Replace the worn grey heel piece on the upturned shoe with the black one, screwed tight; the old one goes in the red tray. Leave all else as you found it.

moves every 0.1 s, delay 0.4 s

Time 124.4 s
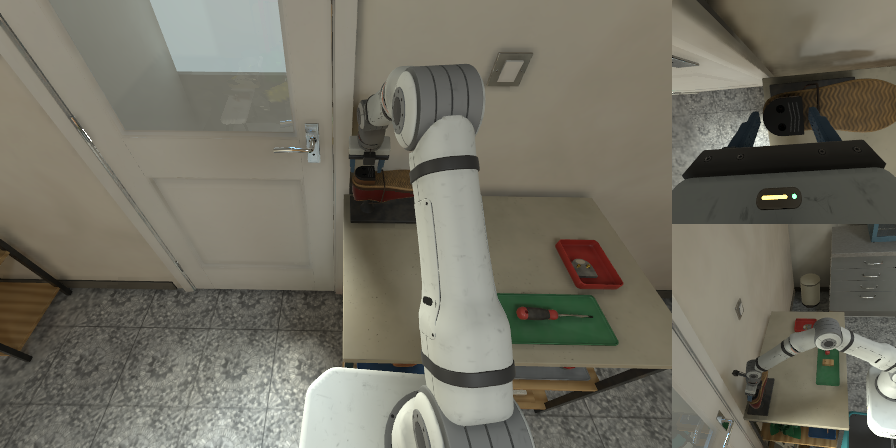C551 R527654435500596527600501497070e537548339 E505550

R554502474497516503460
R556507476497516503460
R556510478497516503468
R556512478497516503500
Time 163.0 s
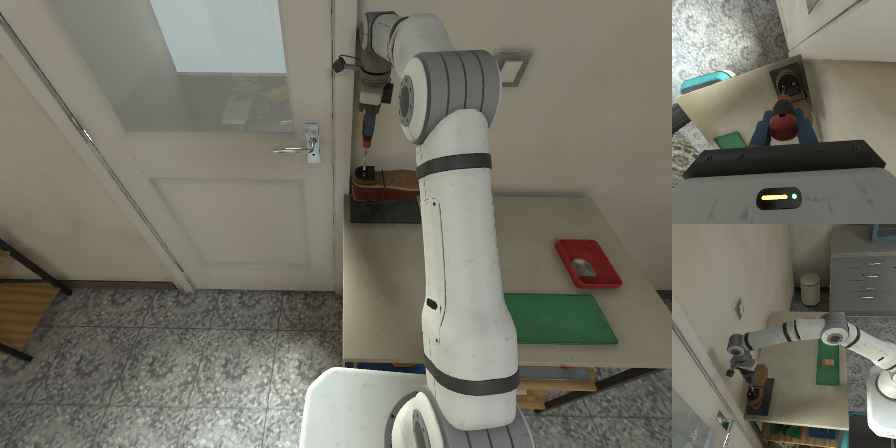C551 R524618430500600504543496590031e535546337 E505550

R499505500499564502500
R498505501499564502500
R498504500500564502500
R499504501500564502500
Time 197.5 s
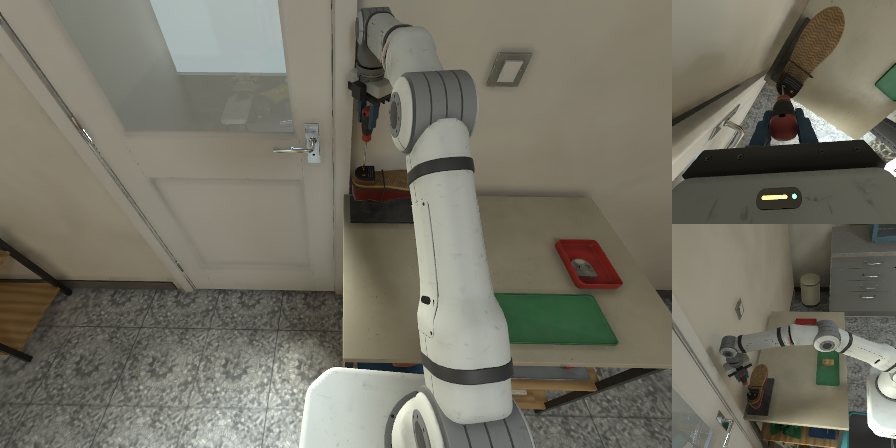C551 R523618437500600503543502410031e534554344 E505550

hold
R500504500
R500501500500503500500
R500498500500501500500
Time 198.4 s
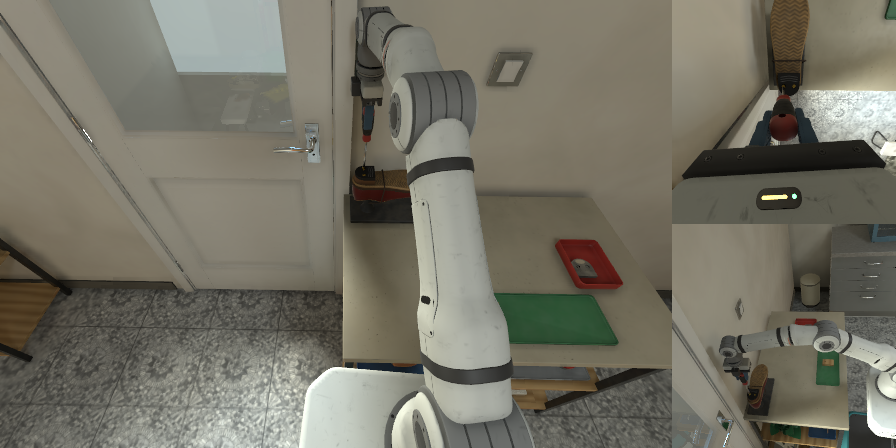C551 R523618437500600503511503401031e534554343 E505550

R501499498500442498500
R502499499500442498500
R503499500500442498500
R502499500500443498500
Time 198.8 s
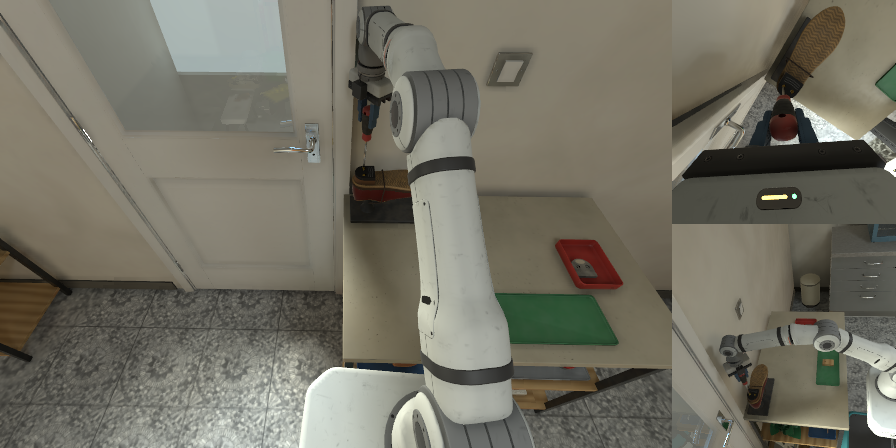C551 R523618437500600503577502436031e534553343 E505550

R502500500500443498500
R501500500500442498500
R501499501500442498500
R501499501500442498500
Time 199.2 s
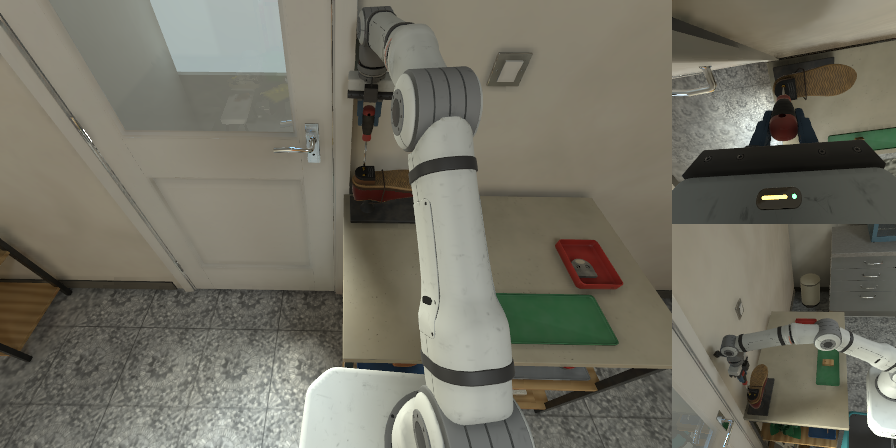C551 R524618436501600504599499513031e535553342 E505550

R501500501500442498500
R501501502500442498500
R500502502500445498500
R500504501500460499500
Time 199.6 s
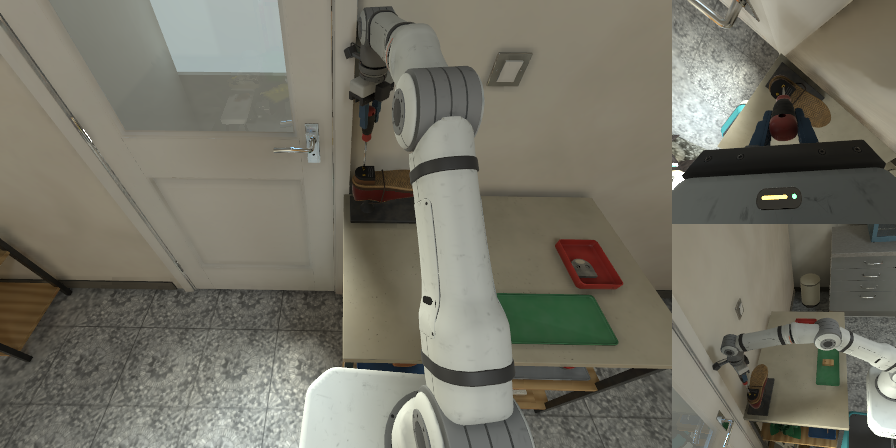C551 R524618437501600504558496581031e535553342 E505550

R500505500500477499500
R500505500500490500500
hold
hold
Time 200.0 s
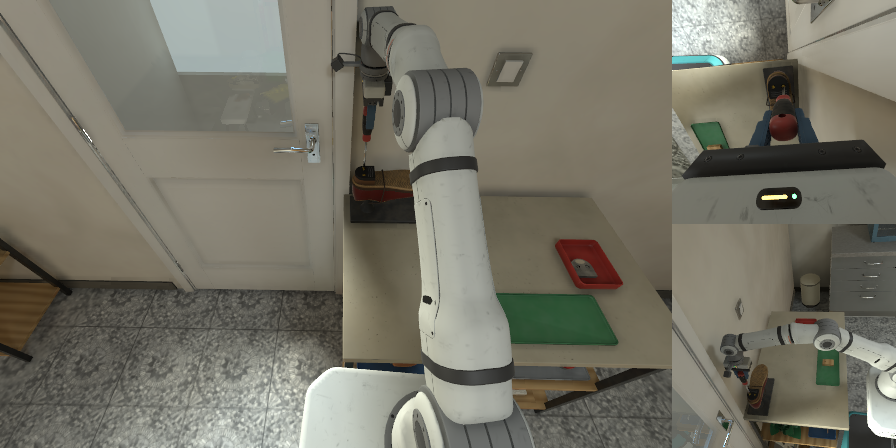C551 R524618437500600504483496599031e535554343 E505550

hold
R500505499500523500500
R500505499500546501500
R500505498500558501500
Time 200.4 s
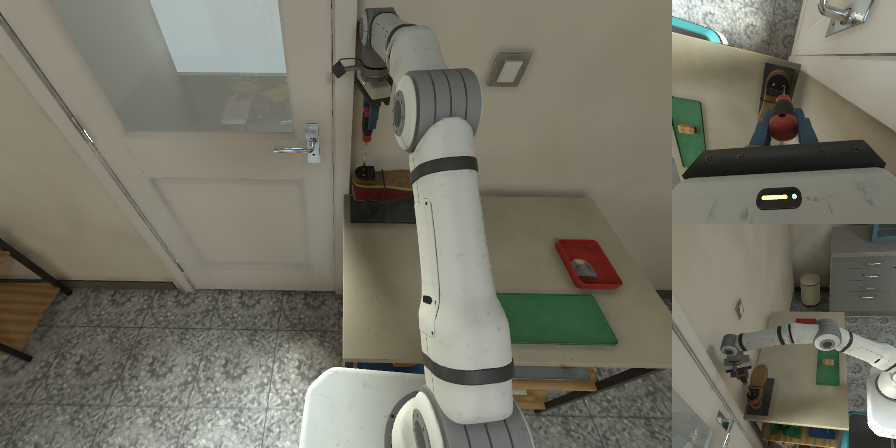C551 R524618438500600504470496595031e535554343 E505550

R500505499500559502500
R499505499500559502500
R499505499500559502500
R498505499500559501500
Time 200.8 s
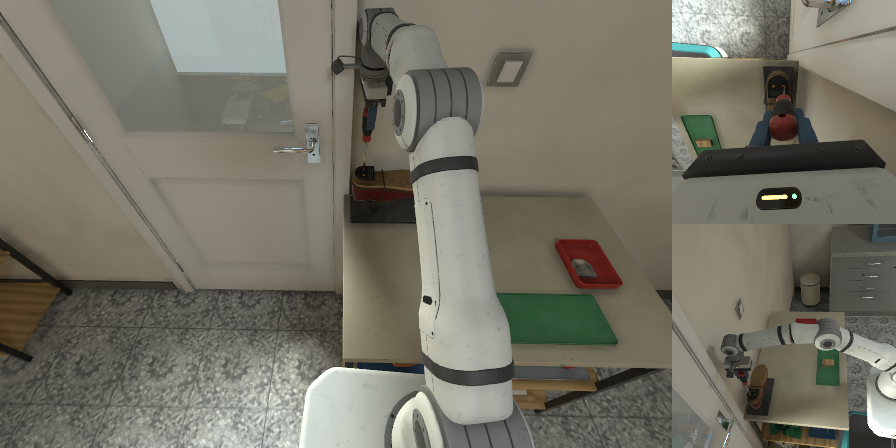C551 R524618437500600505509495599031e535553343 E505550

R498505499500559501500
R498505500499559502500
R499505500500559502500
R499505501500559502500
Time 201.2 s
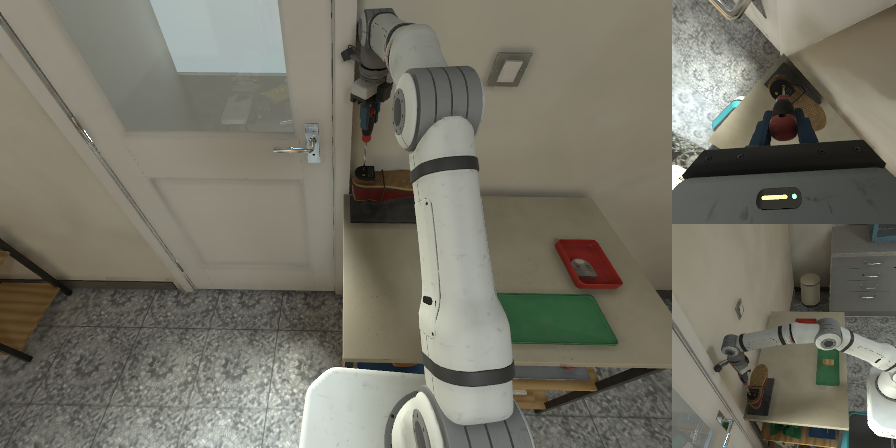C551 R524618437500600504579497561031e535552342 E505550

R499505501500559502500
R499505502499560502500
R499505502500560502500
R499505502500559502500
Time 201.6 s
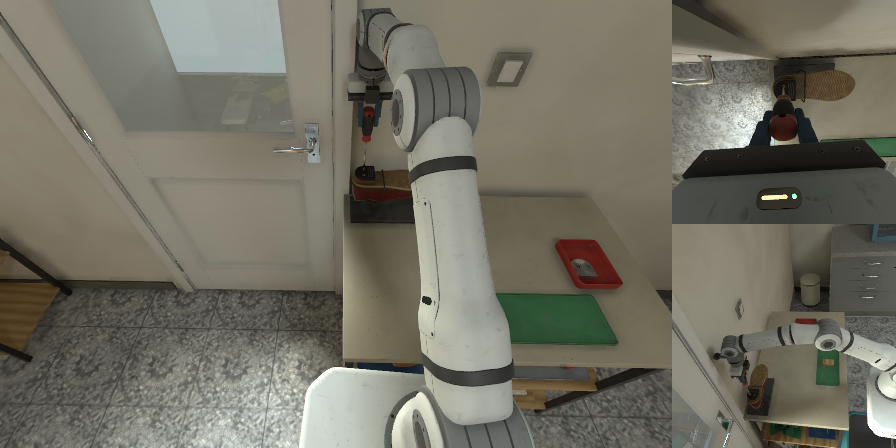C551 R523618436501600504599500484031e534553343 E505550

R499505501500559502500
R500505502500559502500
R500504502500556502500
R500501502500539501500
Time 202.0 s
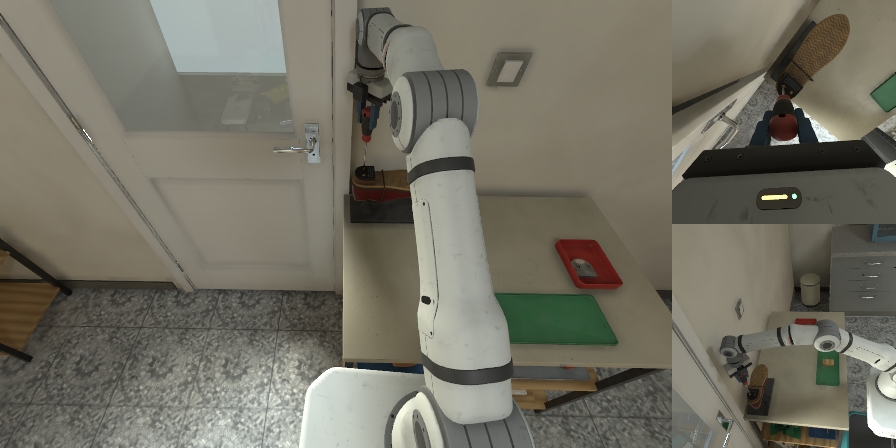C551 R523618437500600503555502416031e534554344 E505550

R500498501500516501500
R500497499500484500500
R500498498500458499500
R500499498500445498500
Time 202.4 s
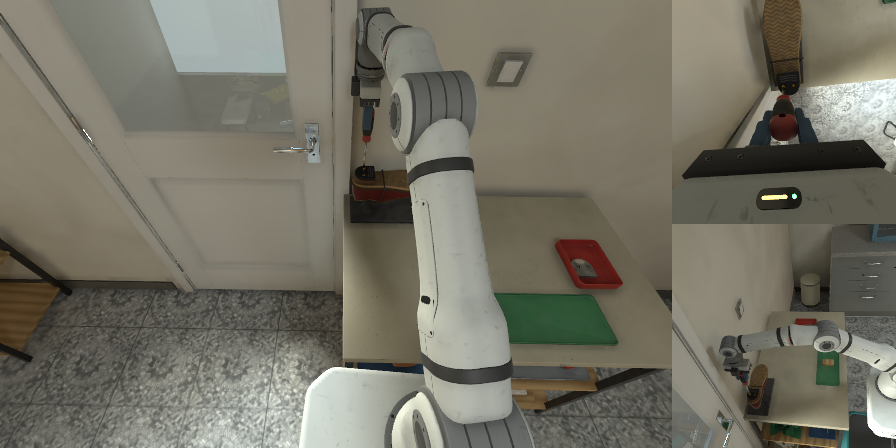C551 R523618438500600503480503402031e534555344 E505550

R500500498500443498500
R501499498500443498500
R501499498500442499500
R501500498499442498500
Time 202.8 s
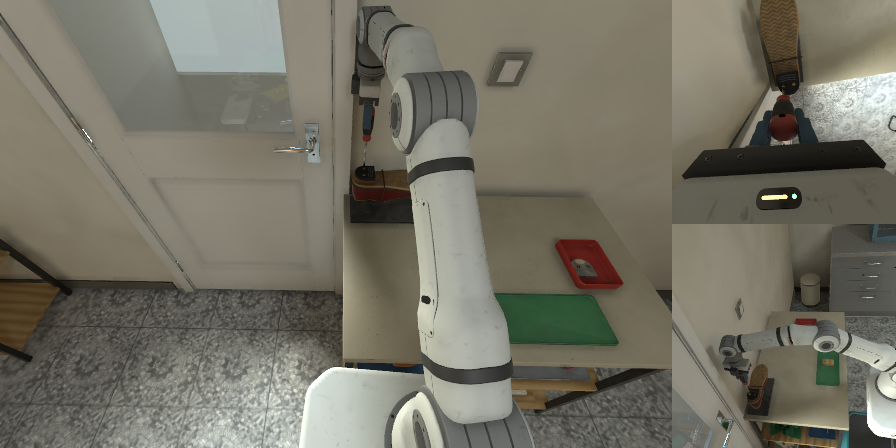C551 R523618437500600503511503401031e534555344 E505550

R502500499499442498500
R502499499500443498500
R502499499500443499500
R502499499500442498500
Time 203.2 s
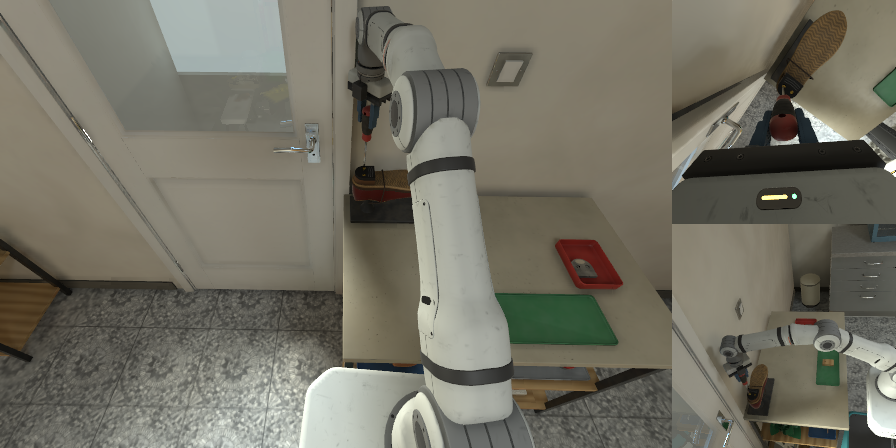C551 R523618437500600503580502440031e534554343 E505550

R502500500500442498500
R502499501500442498500
R502499501500442498500
R501501501500442498500
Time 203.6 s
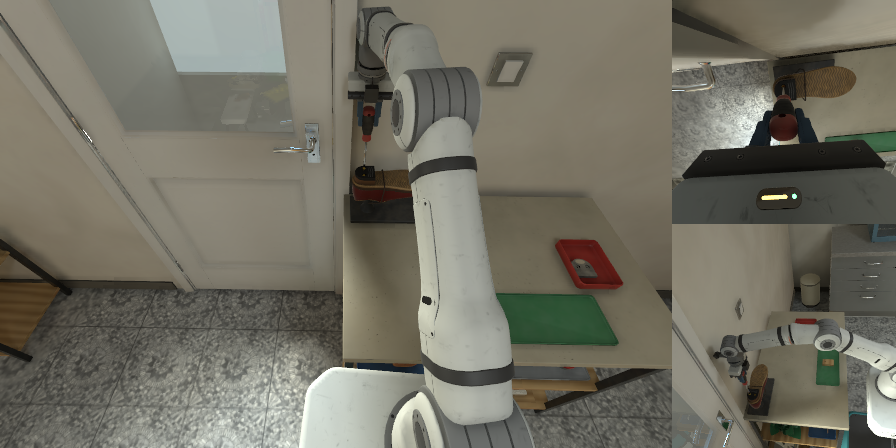C551 R524618436501600503598499518031e534553343 E505550

R500502501500445499500
R501504501500460499500
R501505501500477499500
R500505500500490499500
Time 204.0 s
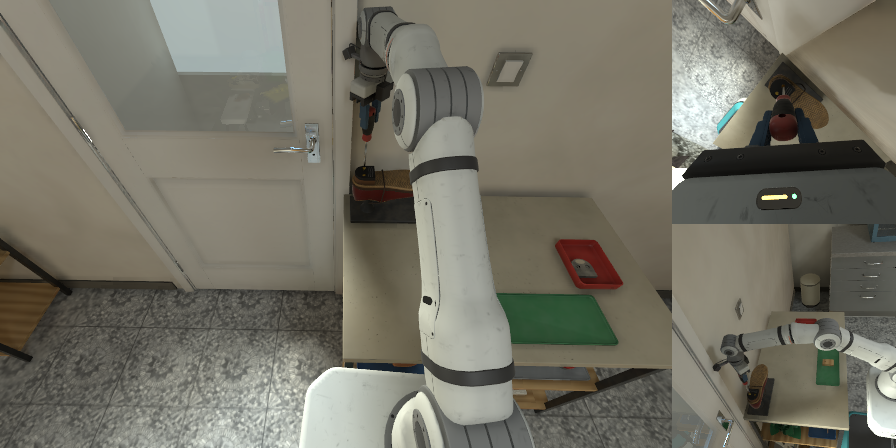C551 R524618437501600504554496584031e535553342 E505550

hold
hold
hold
R500505499500523500500
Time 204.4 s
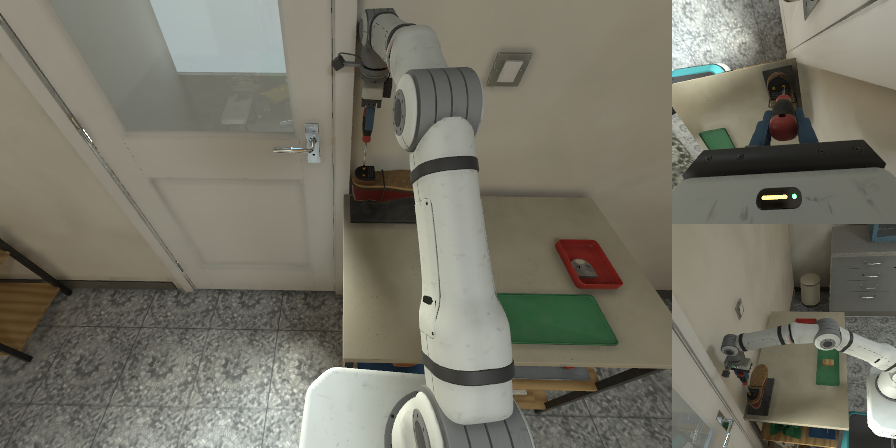C551 R524618437500600505507496600031e535553343 E505550

R500505499500547501500
R499505499500559502500
R499505499499560502500
R498505499499560502500
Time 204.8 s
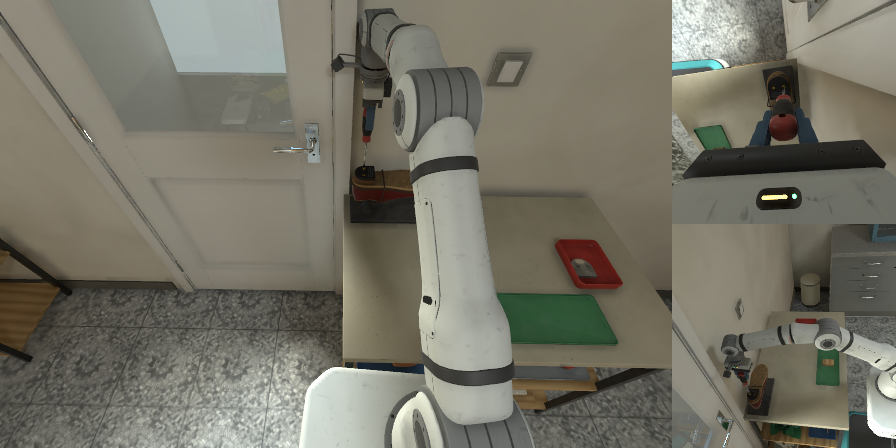C551 R524618437500600505515495599031e535553343 E505550

R498505499500560501500
R498505500500560501500
R498505500500560502500
R499505501500560502500
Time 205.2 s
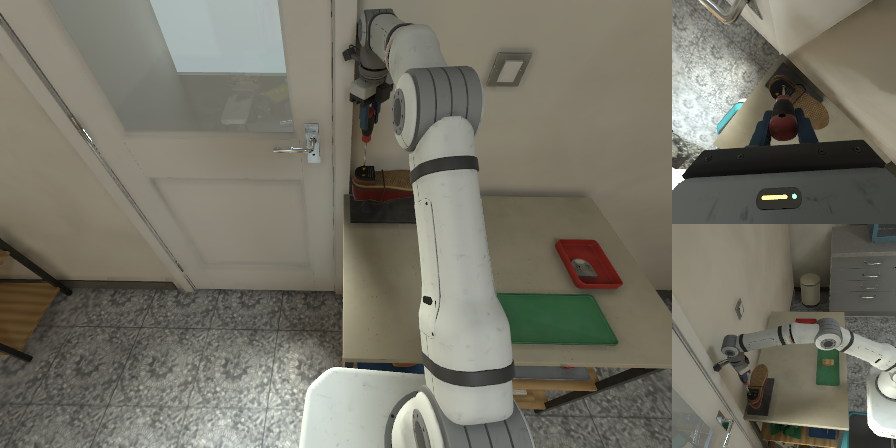C551 R524618437500600504583497555031e535553343 E505550

R499505501500560502500
R499505502500560502500
R499505502500560502500
R499505502500560502500
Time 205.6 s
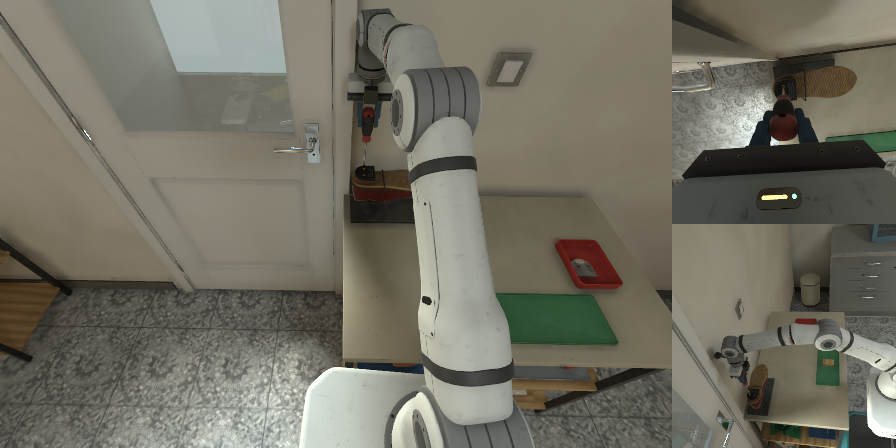C551 R523619436501600504597500476031e534553343 E505550

R500505502500560502500
R500505502500561502500
R500504502500557502500
R500501502500539501500
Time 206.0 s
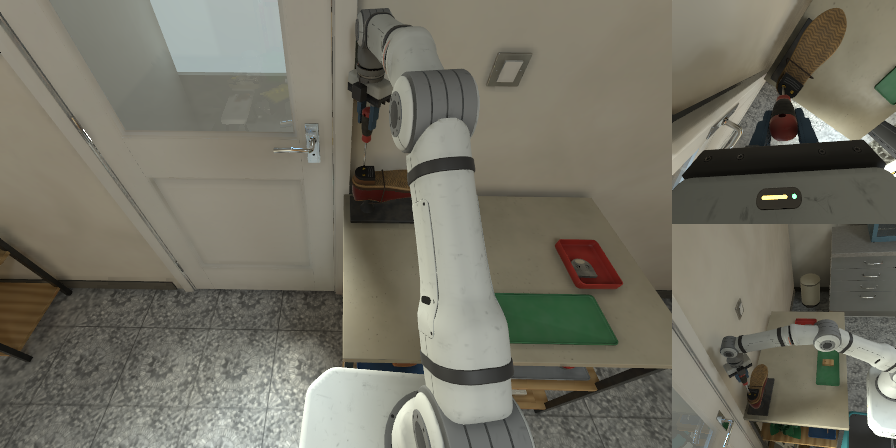C551 R523619437500600503547503412031e534554344 E505550

R500498501500516500500
R500497500500485500500
R500498498500459499500
R500499498500445499500
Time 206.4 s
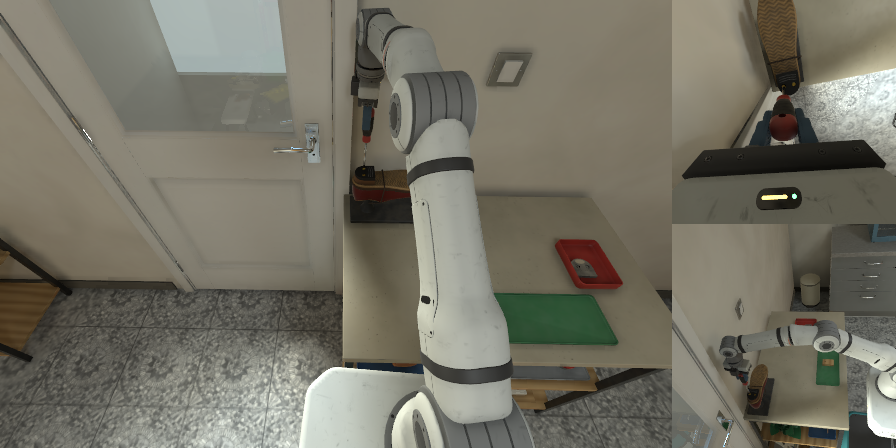C551 R523619438500600503477503403031e534555344 E505550

R500500498500442498500
R501499498500442498500
R501499498500442498500
R501500498499443498500
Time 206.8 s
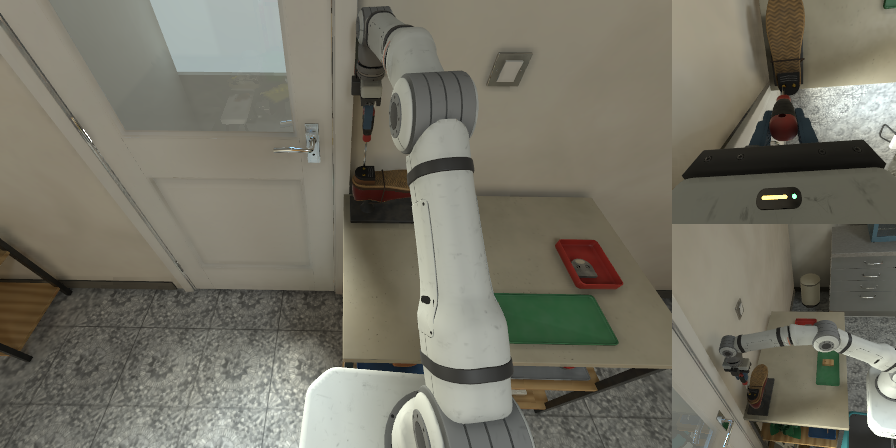C551 R523618437500600503521503402031e534555344 E505550

R502500498499443498500
R502500499500442498500
R502499499500442499500
R502499500500442498500
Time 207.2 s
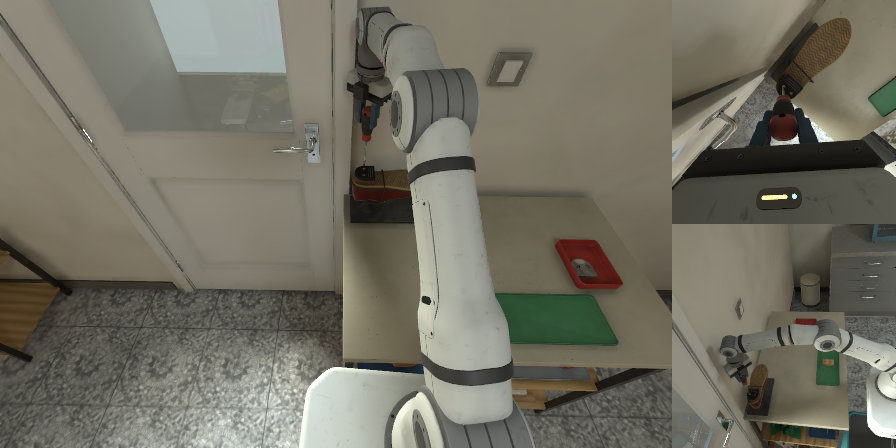C551 R523618437501600503586501449031e534554343 E505550

R502499500500442498500
R501499500500442498500
R501499501500443498500
R501501501500443498500
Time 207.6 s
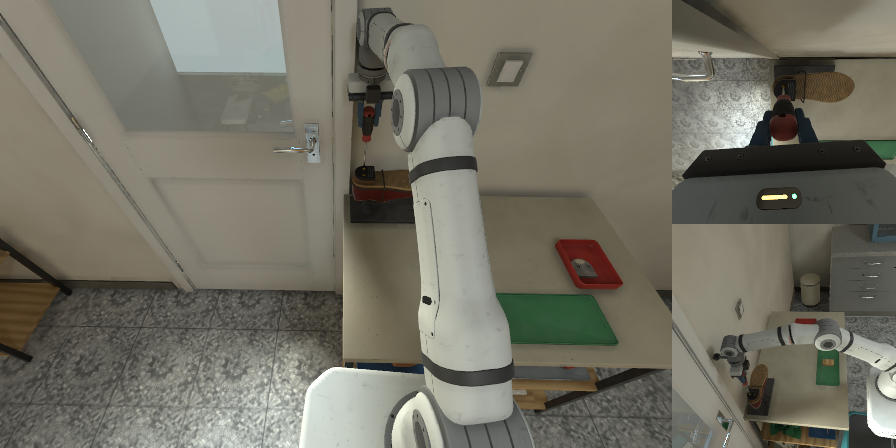C551 R524618436501600503596498528031e535553342 E505550

R501503501500445498500
R501503501500459499500
R501504500500476500500
R500505500500490500500
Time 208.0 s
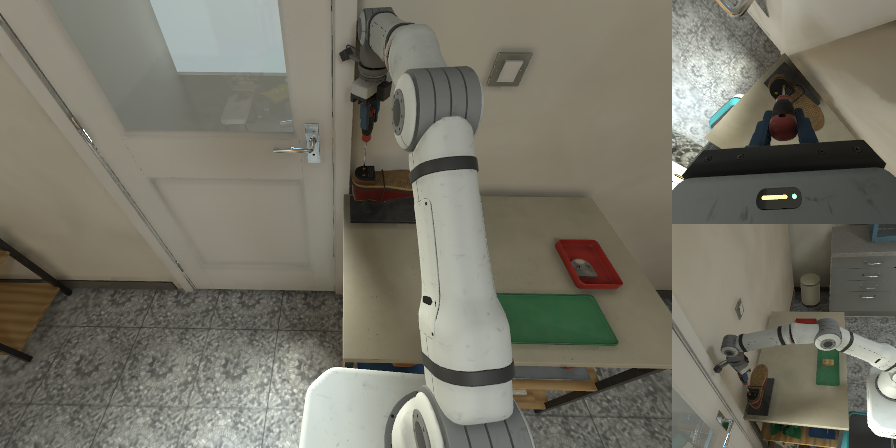C551 R524618437501600504545496589031e535553342 E505550

hold
hold
hold
R500505500499523500500
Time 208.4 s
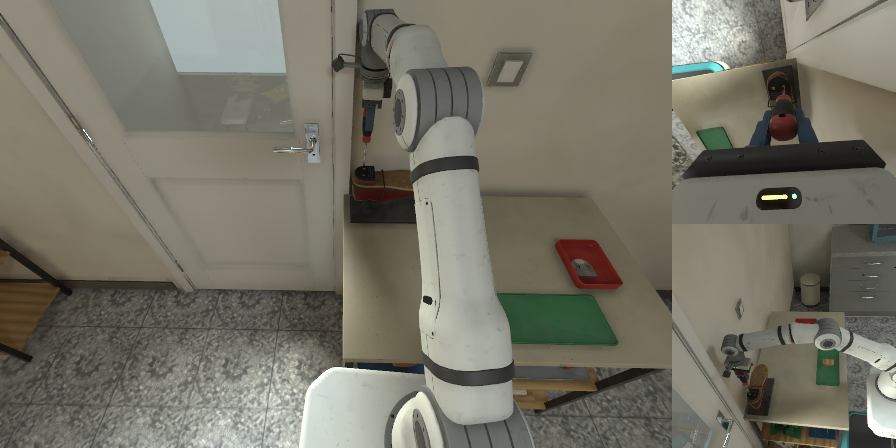C551 R524619437500600505506495600031e535553343 E505550

R499505499499547501500
R499505498500559502500
R499505498500560502500
R499505499500560502500
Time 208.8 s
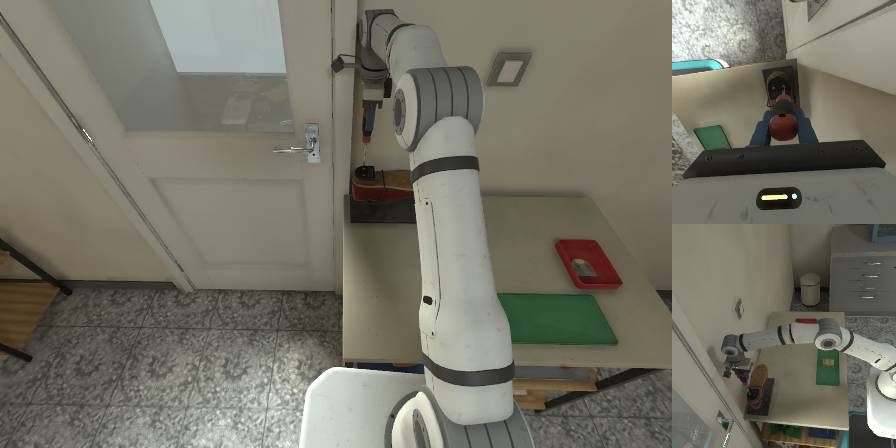C551 R524619437500600505515495599031e535553343 E505550

R498505500499560502500
R498505500499560502500
R498505500499560502500
R498505501500560502500
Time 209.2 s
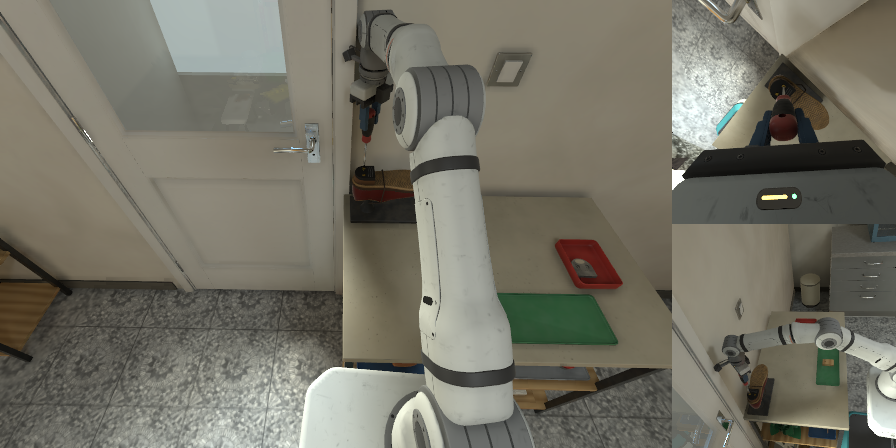C551 R524619436500600505583497555031e535552342 E505550

R498505501500560502500
R498505501500560502500
R499505502500560502500
R499505502499560502500
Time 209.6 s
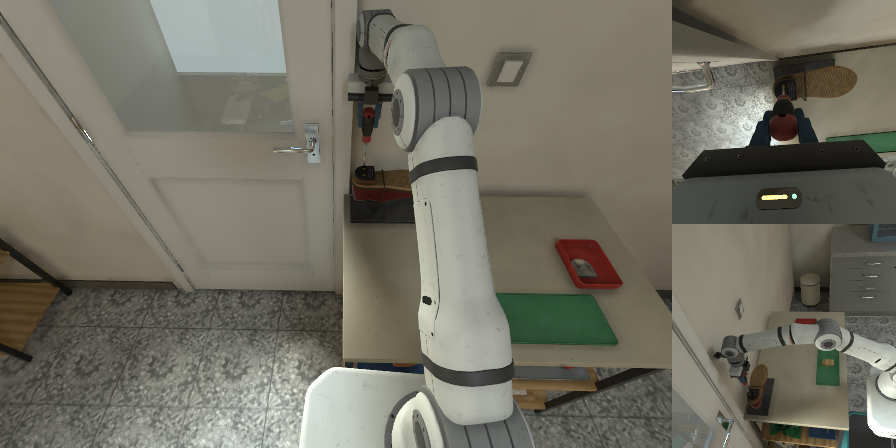C551 R523619436501600504597500476031e534553343 E505550

R500505503499560502500
R500505502500560502500
R500504502500557502500
R500501501500540501500
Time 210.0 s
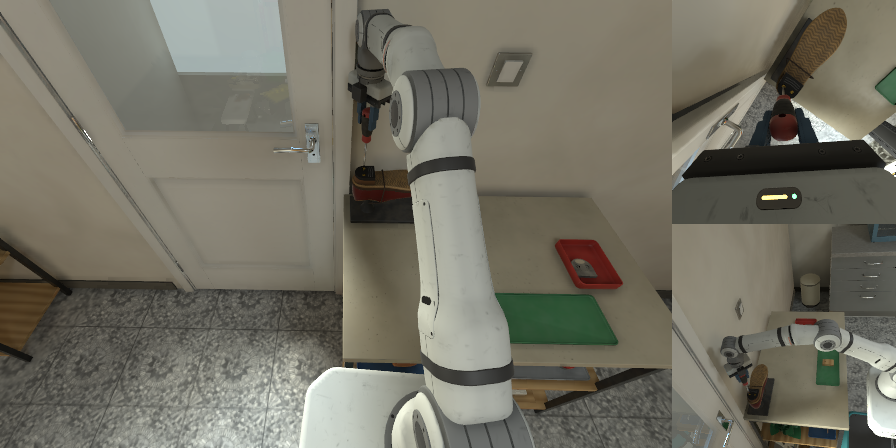C551 R523619437500600503547503412031e534554343 E505550

R500498501500516500500
R500497499500484499500
R500498498500459499500
R500499498500446499500
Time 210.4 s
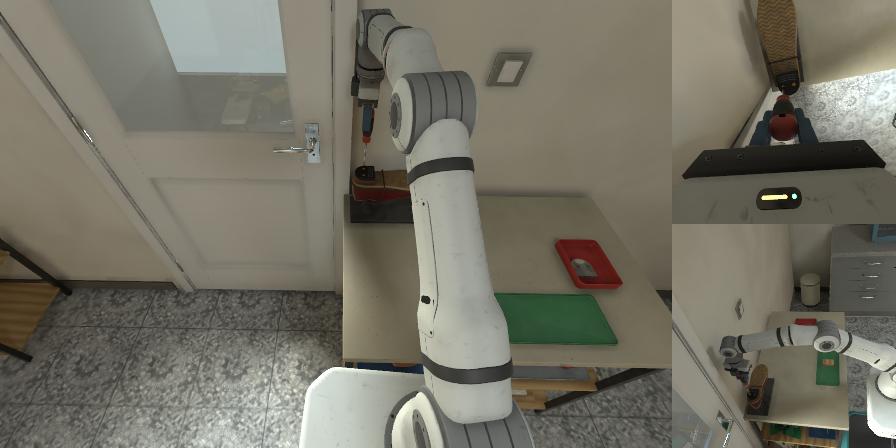C551 R523619438500600503476503403031e534555344 E505550

R500500498500443498500
R500499498500442498500
R501499498499442498500
R502499498499442498500
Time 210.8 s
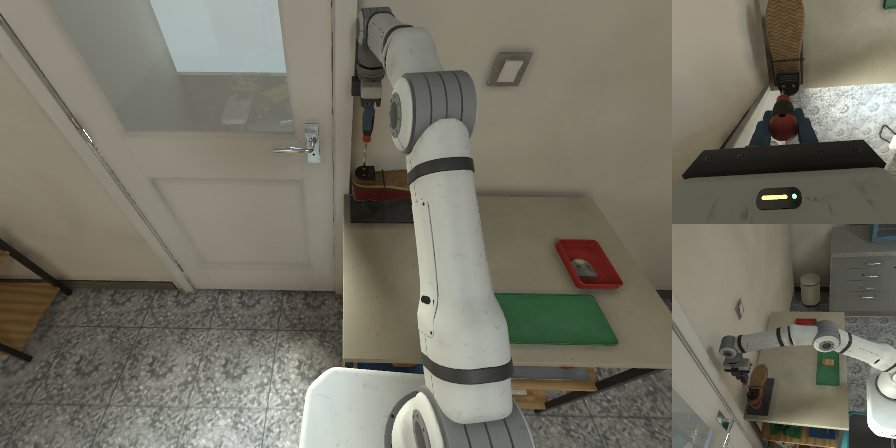C551 R523618437500600503521503402031e534554343 E505550

R502500499500442498500
R502500499500442499500
R502499499500443499500
R502499500500443498500
